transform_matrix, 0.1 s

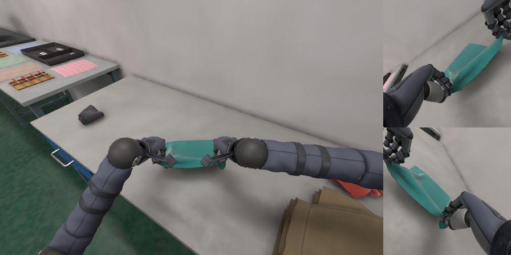R 501 -98 903, 11 1 -99, 96 24 11, 0, tips 16 38 125, 21 54 126, 4 53 126, -12 47 122, -28 49 110. L 501 113 904, 11 -1 -99, -96 24 -11, 1, tips 14 -41 123, 21 -57 125, 4 -56 126, -12 -50 122, -27 -52 109. Base. Head 0 42. Camera 134 0 1389, 74 0 -67, 0 -100 0
right matrix: -0.241 0.964 0.113 0.501 0.970 0.242 0.005 -0.098 -0.022 0.111 -0.994 0.903; gripper: 0.000; thumb: 0.016 0.038 0.125; index: 0.021 0.054 0.126; middle: 0.004 0.053 0.126; ring: -0.012 0.047 0.122; little: -0.028 0.049 0.110
left matrix: -0.238 -0.965 0.111 0.501 -0.971 0.239 -0.005 0.113 -0.022 -0.109 -0.994 0.904; gripper: 0.001; thumb: 0.014 -0.041 0.123; index: 0.021 -0.057 0.125; middle: 0.004 -0.056 0.126; ring: -0.012 -0.050 0.122; little: -0.027 -0.052 0.109
base: 0.000 0.000 0.000
head: -0.001 0.731

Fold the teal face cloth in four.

right matrix: -0.241 0.959 0.147 0.506 0.970 0.243 0.006 -0.098 -0.030 0.144 -0.989 0.930; thumb: 0.017 0.056 0.118; index: 0.020 0.041 0.122; middle: 0.004 0.048 0.123; ring: -0.012 0.048 0.122
left matrix: -0.237 -0.961 0.146 0.506 -0.971 0.239 -0.005 0.113 -0.030 -0.143 -0.989 0.930; gripper: 0.000; thumb: 0.017 -0.053 0.118; index: 0.020 -0.048 0.123; middle: 0.004 -0.051 0.123
